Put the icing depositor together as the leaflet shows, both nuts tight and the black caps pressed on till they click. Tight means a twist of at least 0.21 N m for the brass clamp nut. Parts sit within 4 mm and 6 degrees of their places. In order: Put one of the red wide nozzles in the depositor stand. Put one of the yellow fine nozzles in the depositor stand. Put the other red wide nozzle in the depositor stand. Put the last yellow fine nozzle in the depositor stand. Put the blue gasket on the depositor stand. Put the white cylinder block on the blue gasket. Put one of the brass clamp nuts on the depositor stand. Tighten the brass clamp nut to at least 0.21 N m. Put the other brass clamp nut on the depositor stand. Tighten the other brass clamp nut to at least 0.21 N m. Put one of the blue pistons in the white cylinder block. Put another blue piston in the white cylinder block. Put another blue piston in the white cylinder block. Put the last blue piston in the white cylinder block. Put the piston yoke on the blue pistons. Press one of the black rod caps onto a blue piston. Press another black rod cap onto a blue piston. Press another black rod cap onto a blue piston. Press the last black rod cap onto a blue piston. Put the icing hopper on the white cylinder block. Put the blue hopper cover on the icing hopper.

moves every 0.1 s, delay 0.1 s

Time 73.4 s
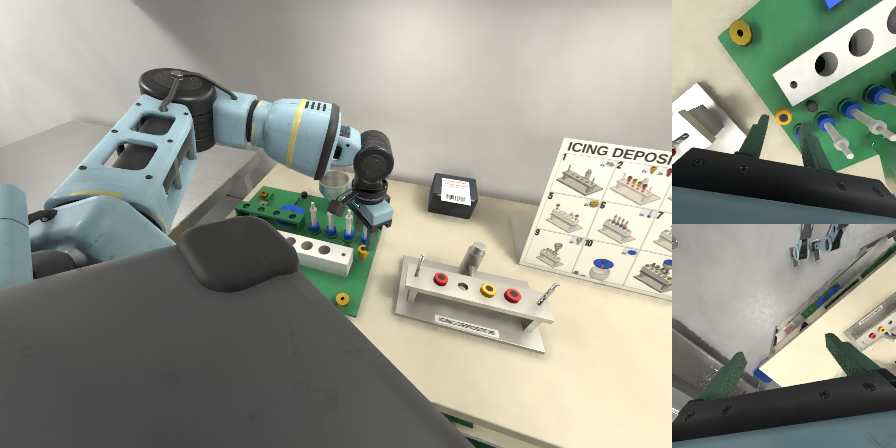C542 R608530218499600501433499575110e590490145 L516615357499600500455500590042e442538353 E548543

L500499500
hold
hold
hold
L501508500
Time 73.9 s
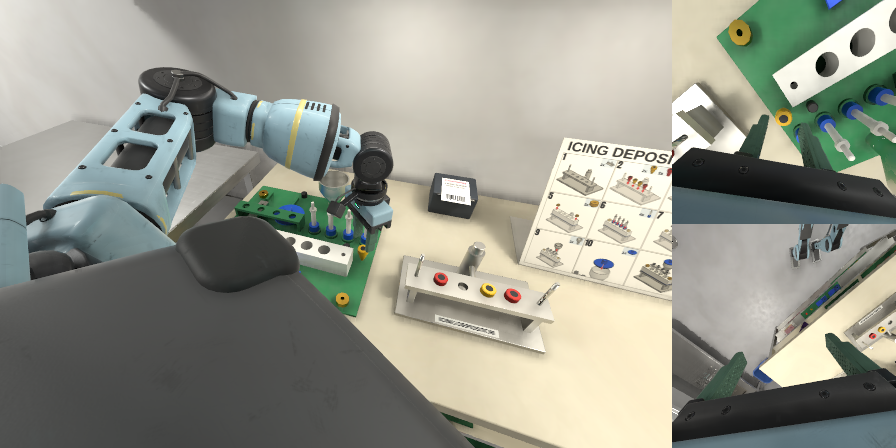C542 R608529218499600501433499575110e590491145 L516615357500600500455500589042e442538353 E548543

L501516500
L500518500
L500515500
L500508500
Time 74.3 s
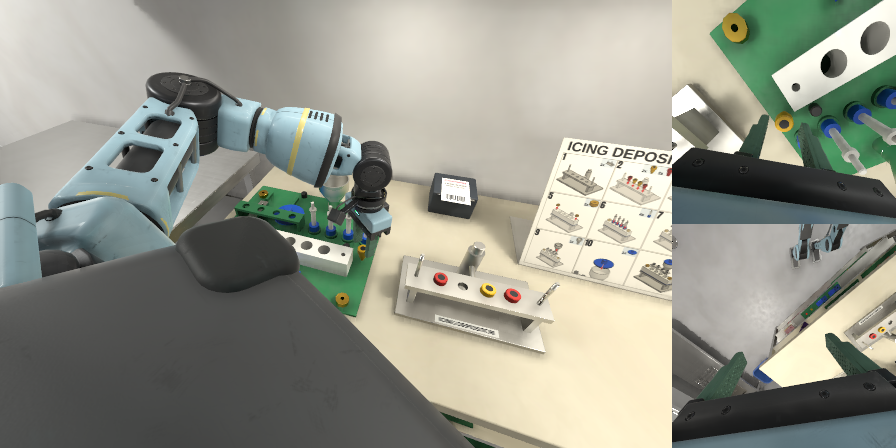C542 R608530218499600501433499575110e590491145 L516621357500600500455500589042e443540353 E548543

L500502500
hold
L500500500500500500472
hold
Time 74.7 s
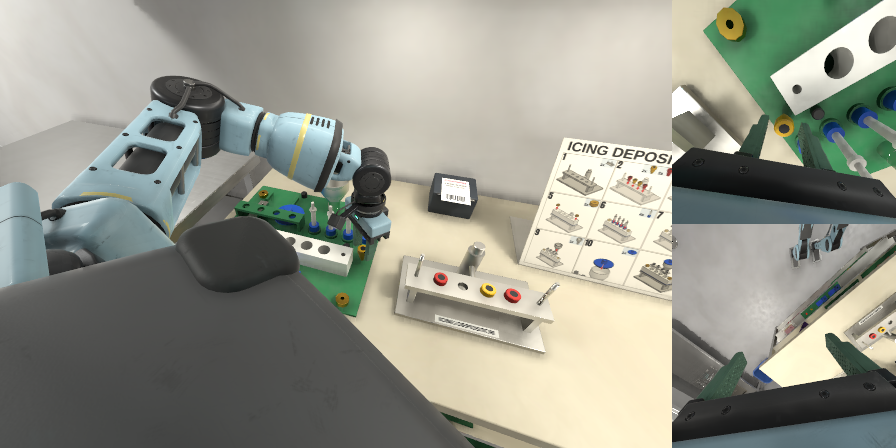C542 R608529218499600501433499575110e590491145 L516623357500600500455500589042e443541353 E548543

hold
hold
hold
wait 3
L500489500
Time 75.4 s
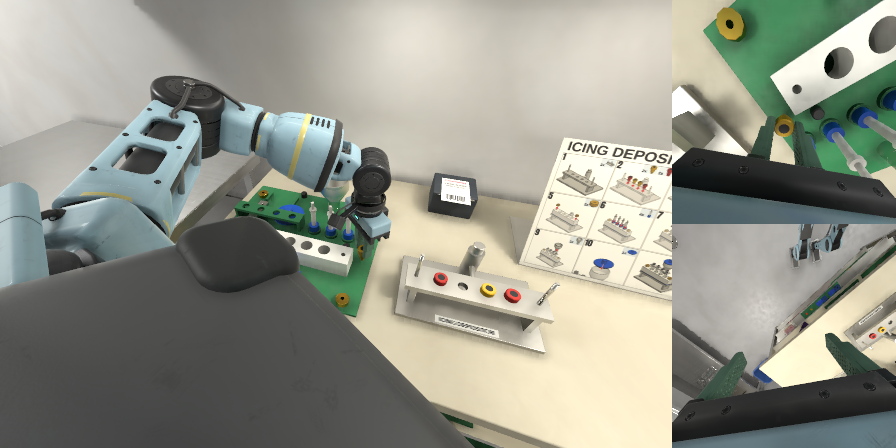C542 R608529218499600501433499575110e590491145 L516623357500600500455500589025e443541353 E548543

L500475500
L500463500
L500456499e495483497
L506451496e500479497
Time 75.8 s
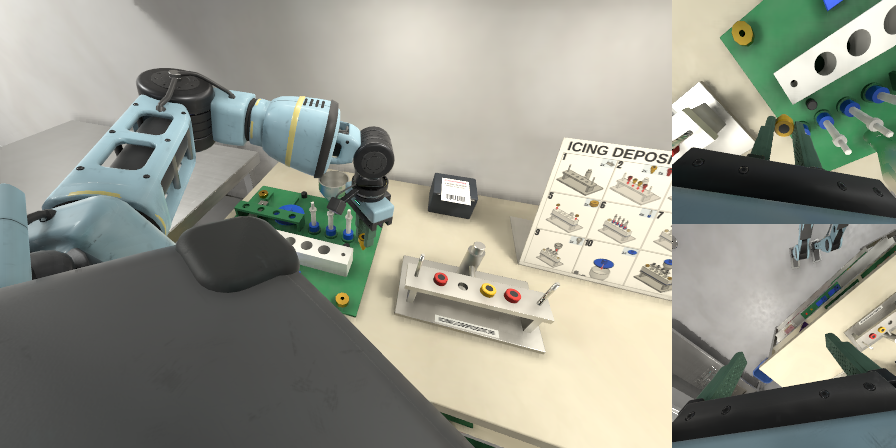C542 R608530218499600501433499575110e591491145 L516610357500600500455500589025e441538353 E548543

L513453491e509480498
L525464484500501501500e523484500
L536473478500502500500e536483499
L542483473500502500500
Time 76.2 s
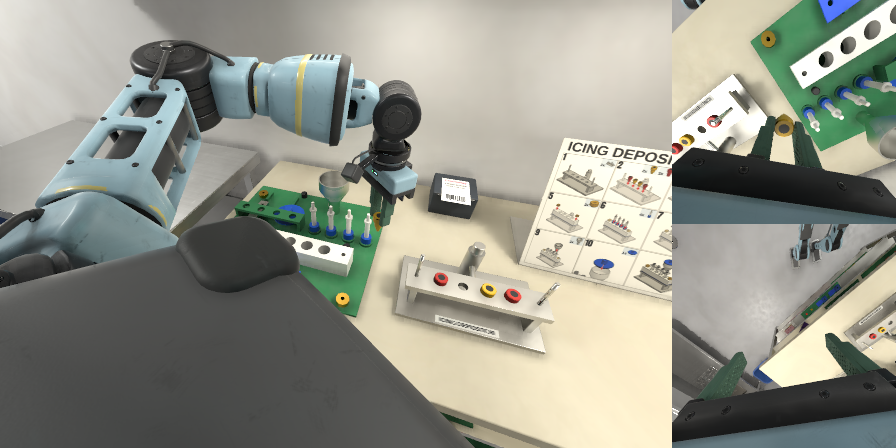C543 R608530218499600500433499575110e591491145 L527591350499600500457499590025e450528352 E548543

L544490472
L543499471500501500500
L545501472500502499500e547495491
L544507472500502499500e546498489
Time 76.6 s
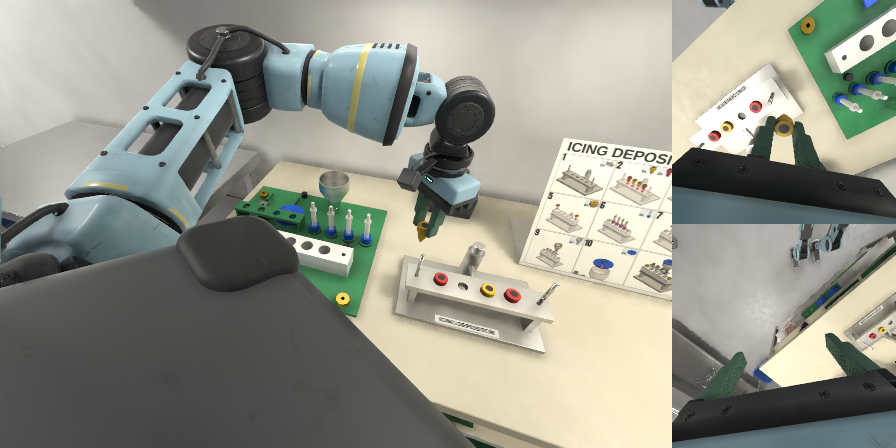C542 R608530219499600500433499575110e591491145 L544589339499600501458499591025e465526350 E548543

L541513473500502500500e544504488
L534522478e538510489
L526528484500501499500e528513491
L514528491e516515496
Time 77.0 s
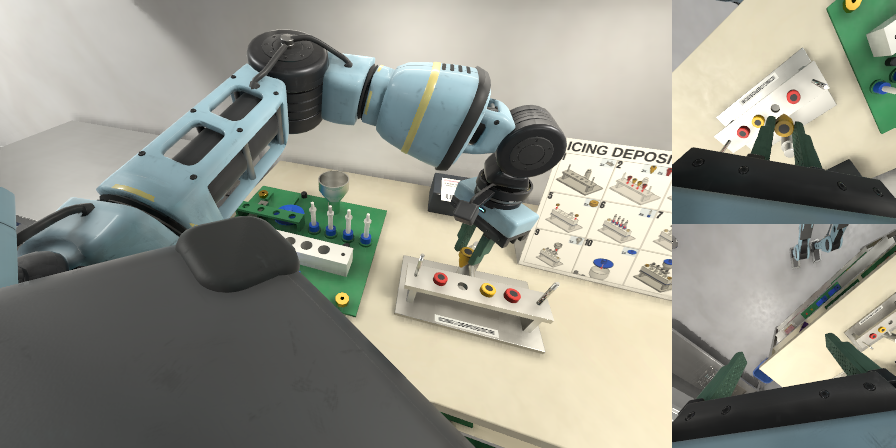C542 R608530219499600501433499575110e590491145 L562598328499600501461499592025e488529345 E548543

L505522497e507511499
L501513500e502505500
hold
hold
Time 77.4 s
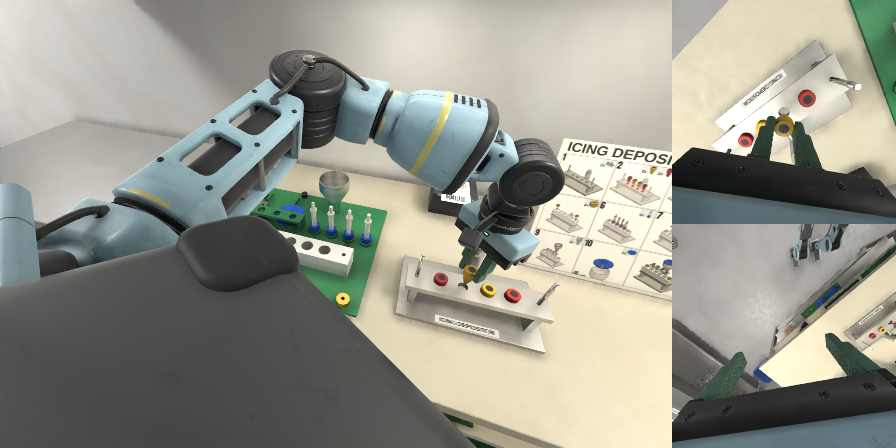C542 R608530219499600501433499575110e591491145 L564604327500600501461499592025e490532344 E548543

hold
L500504500
L500508500
L500509500
L500507500
